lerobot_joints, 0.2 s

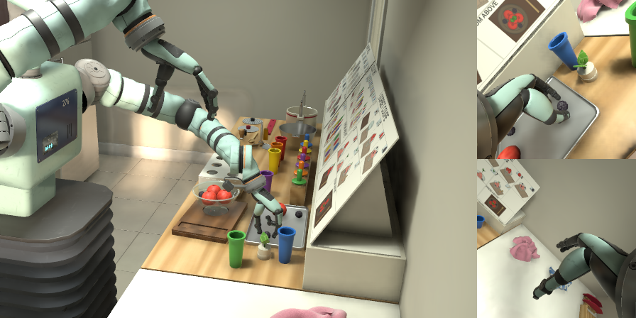R joints 112 85 -67 99 -120 107 -173, 480 -290 463, 0 0 -100, 100 0 0, 81, tips 13 -10 103, 18 89 104, 3 90 105. L joints 60 44 -63 85 64 -60 65, 583 131 24, -4 -10 -99, -98 22 2, 15, tips 12 -20 105, 13 -59 106, 6 -36 62. Torso joints 284. Base. Camera 717 -1072 697, -17 92 -36, 98 19 3
{"right_j1.pos": 112.3, "right_j2.pos": 85.1, "right_j3.pos": -66.9, "right_j4.pos": 99.4, "right_j5.pos": -120.2, "right_j6.pos": 107.2, "right_j7.pos": -172.5, "right_grip.pos": 100, "right_thumb_x.pos": 12.6, "right_thumb_y.pos": -10.4, "right_thumb_z.pos": 103.3, "right_index_x.pos": 17.8, "right_index_y.pos": 89.0, "right_index_z.pos": 104.3, "right_middle_x.pos": 3.4, "right_middle_y.pos": 89.6, "right_middle_z.pos": 105.3, "left_j1.pos": 59.8, "left_j2.pos": 43.9, "left_j3.pos": -62.8, "left_j4.pos": 84.8, "left_j5.pos": 63.7, "left_j6.pos": -60.4, "left_j7.pos": 65.0, "left_grip.pos": 19, "left_thumb_x.pos": 12.5, "left_thumb_y.pos": -19.7, "left_thumb_z.pos": 104.5, "left_index_x.pos": 13.1, "left_index_y.pos": -59.2, "left_index_z.pos": 105.7, "left_middle_x.pos": 5.6, "left_middle_y.pos": -36.0, "left_middle_z.pos": 62.3, "t1.pos": 284.4, "forward.pos": 0.0, "left.pos": 0.0, "turn_left.pos": 0.0}

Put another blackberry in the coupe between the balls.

{"right_j1.pos": 112.3, "right_j2.pos": 85.1, "right_j3.pos": -66.9, "right_j4.pos": 99.4, "right_j5.pos": -120.2, "right_j6.pos": 107.2, "right_j7.pos": -172.5, "right_grip.pos": 100, "right_thumb_x.pos": 12.6, "right_thumb_y.pos": -10.3, "right_thumb_z.pos": 103.3, "right_index_x.pos": 17.8, "right_index_y.pos": 89.0, "right_index_z.pos": 104.3, "right_middle_x.pos": 3.4, "right_middle_y.pos": 89.6, "right_middle_z.pos": 105.3, "left_j1.pos": 60.4, "left_j2.pos": 42.3, "left_j3.pos": -64.4, "left_j4.pos": 85.9, "left_j5.pos": 58.3, "left_j6.pos": -65.6, "left_j7.pos": 69.9, "left_grip.pos": 19, "left_thumb_x.pos": 12.6, "left_thumb_y.pos": -19.2, "left_thumb_z.pos": 104.5, "left_index_x.pos": 13.1, "left_index_y.pos": -59.0, "left_index_z.pos": 105.8, "left_middle_x.pos": 5.6, "left_middle_y.pos": -36.0, "left_middle_z.pos": 62.4, "t1.pos": 284.4, "forward.pos": 0.0, "left.pos": -0.1, "turn_left.pos": 0.0}
